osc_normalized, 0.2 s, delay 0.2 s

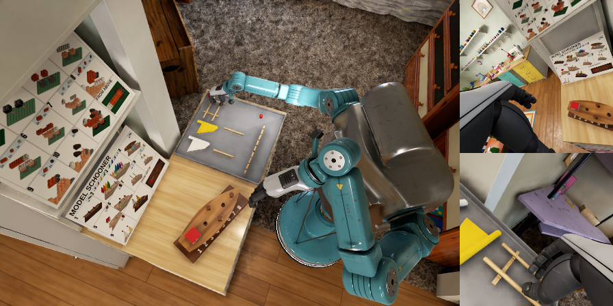R 450 -636 68, 1 0 -100, 80 -60 1, 17, tips 15 30 124, 21 62 126, 4 63 125. L 448 71 571, 0 0 -100, -100 0 0, 96, tips 15 12 123, 21 -106 124, 4 -106 125. Base. Camera 622 282 1273, -12 -45 -88, -97 26 0

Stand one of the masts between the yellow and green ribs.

[0.000, 0.000, -0.021, 0.000, 0.000, 0.000, 0.64, 0.000, 0.000, 0.000, 0.000, 0.000, 0.000, 0.000, 0.000, 0.000, 0.000, 0.000, 0.000, 0.000, 0.000, 0.000, -1.00, 0.000, 0.000, 0.000, 0.000, 0.000, 0.000, 0.000, 0.000, 0.000, 0.000, 0.000, 0.000]
